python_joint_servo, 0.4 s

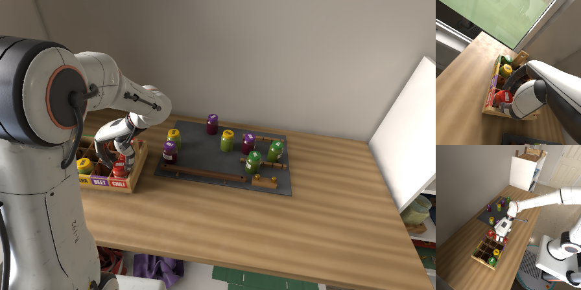R joints 2 10 120 32 62 -126, 511 126 109, 0 1 -100, 23 97 1, 34, tips 22 36 177, 34 92 178, 9 92 177, -14 61 79, -31 59 72. Torso joints 521. Base. Camera -43 -206 743, 74 2 -67, 9 -99 7
arm.servo_j([0.028, 0.176, 2.095, 0.560, 1.078, -2.203])
arm.gripper.move(0.034)
arm.move_thumb(0.022, 0.036, 0.177)
arm.move_index(0.034, 0.092, 0.178)
arm.move_middle(0.009, 0.092, 0.177)
arm.move_ring(-0.014, 0.061, 0.079)
arm.move_little(-0.031, 0.059, 0.072)
torso.move(0.521)
base.move(0.000, 0.000, 0.000)

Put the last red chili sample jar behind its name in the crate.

arm.servo_j([0.028, 0.188, 2.106, 0.585, 1.054, -2.225])
arm.gripper.move(0.019)
arm.move_thumb(0.024, 0.064, 0.169)
arm.move_index(0.032, 0.077, 0.174)
arm.move_middle(0.008, 0.081, 0.173)
arm.move_ring(-0.015, 0.061, 0.080)
arm.move_little(-0.030, 0.059, 0.072)
